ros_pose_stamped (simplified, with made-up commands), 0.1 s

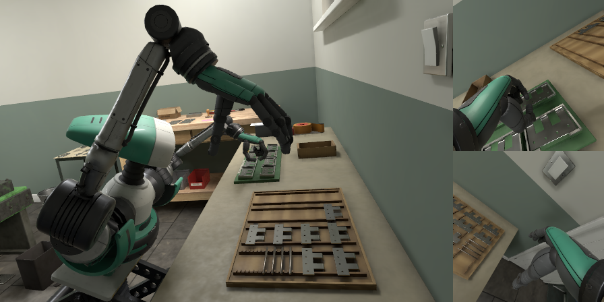R 553 -350 1175, -1 0 -100, 100 0 -1, 96, tips 15 -12 123, 21 106 124, 4 106 125, -13 107 122, -28 104 102. L 485 422 911, 14 -22 -97, -99 6 -16, 3, tips 17 -34 106, 18 -60 108, 6 -44 74, -10 -40 66, -22 -39 59. Base. Camera 621 -866 1304, -19 95 -25, 98 17 -13
right_pose: {position: {x: 0.5533, y: -0.3500, z: 1.1746}, orientation: {x: -0.707, y: -0.707, z: 0.002, w: 0.004}}
right_gripper: {position: 0.0960}
right_thumb: {thumb_x: 0.0150, thumb_y: -0.0120, thumb_z: 0.1231}
right_index: {index_x: 0.0211, index_y: 0.1056, index_z: 0.1242}
right_middle: {middle_x: 0.0040, middle_y: 0.1063, middle_z: 0.1253}
right_ring: {ring_x: -0.0125, ring_y: 0.1067, ring_z: 0.1216}
right_little: {little_x: -0.0281, little_y: 0.1044, little_z: 0.1022}
left_pose: {position: {x: 0.4850, y: 0.4216, z: 0.9106}, orientation: {x: 0.675, y: -0.727, z: 0.129, w: 0.022}}
left_gripper: {position: 0.0032}
left_thumb: {thumb_x: 0.0174, thumb_y: -0.0338, thumb_z: 0.1063}
left_index: {index_x: 0.0185, index_y: -0.0604, index_z: 0.1083}
left_middle: {middle_x: 0.0063, middle_y: -0.0437, middle_z: 0.0737}
left_ring: {ring_x: -0.0097, ring_y: -0.0404, ring_z: 0.0656}
left_little: {little_x: -0.0217, little_y: -0.0392, little_z: 0.0594}
base: {forward: 0.0000, left: 0.0000, turn_left: 0.000}

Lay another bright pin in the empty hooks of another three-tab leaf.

right_pose: {position: {x: 0.5540, y: -0.3503, z: 1.1741}, orientation: {x: -0.707, y: -0.707, z: 0.003, w: 0.004}}
left_pose: {position: {x: 0.4895, y: 0.3657, z: 0.9102}, orientation: {x: 0.674, y: -0.727, z: 0.127, w: 0.017}}
left_gripper: {position: 0.0037}
left_thumb: {thumb_x: 0.0173, thumb_y: -0.0339, thumb_z: 0.1063}
left_index: {index_x: 0.0184, index_y: -0.0604, index_z: 0.1084}
left_middle: {middle_x: 0.0063, middle_y: -0.0438, middle_z: 0.0738}
left_ring: {ring_x: -0.0097, ring_y: -0.0406, ring_z: 0.0656}
left_little: {little_x: -0.0216, little_y: -0.0392, little_z: 0.0594}
